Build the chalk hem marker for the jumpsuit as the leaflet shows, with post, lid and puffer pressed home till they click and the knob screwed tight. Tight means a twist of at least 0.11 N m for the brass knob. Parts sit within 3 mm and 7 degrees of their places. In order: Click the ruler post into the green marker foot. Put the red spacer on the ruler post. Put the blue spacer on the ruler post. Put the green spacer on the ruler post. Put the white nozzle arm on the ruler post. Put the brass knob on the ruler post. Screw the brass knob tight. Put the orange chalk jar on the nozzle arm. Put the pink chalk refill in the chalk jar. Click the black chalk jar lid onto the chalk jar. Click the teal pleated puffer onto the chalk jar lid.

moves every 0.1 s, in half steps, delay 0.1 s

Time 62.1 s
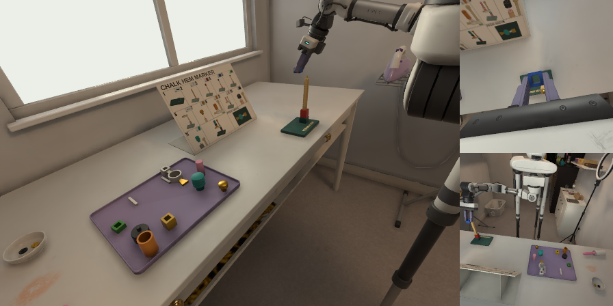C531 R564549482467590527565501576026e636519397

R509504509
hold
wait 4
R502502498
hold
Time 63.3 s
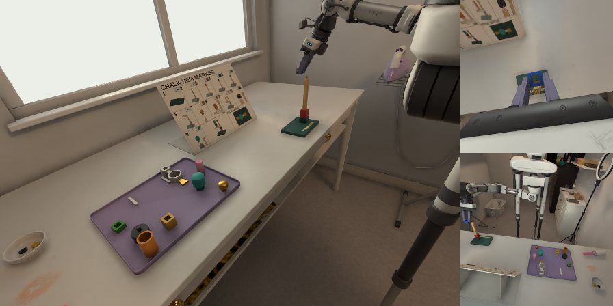C531 R566551483467590528565500576026e637520397

hold
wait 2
R511500481
R521504466
R523512465
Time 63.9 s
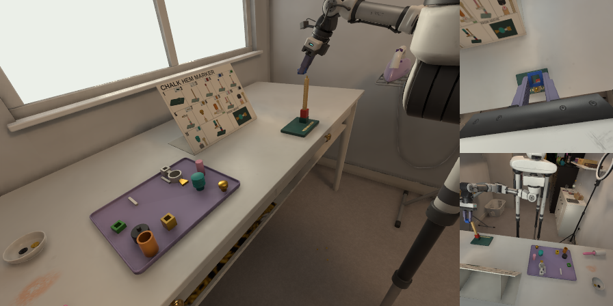C531 R568551481467590528565500576026e638521396

R516520474
R508524487
R501524496
R500520500
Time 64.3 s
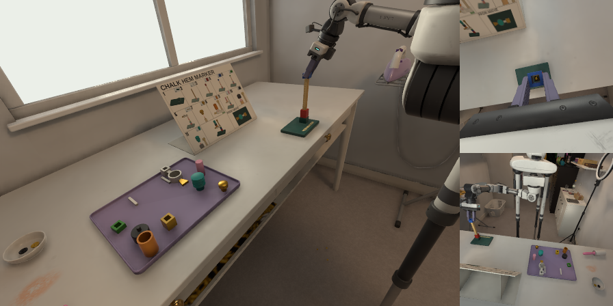C531 R571555476467590528565500576026e643523391

R500518500
hold
hold
hold
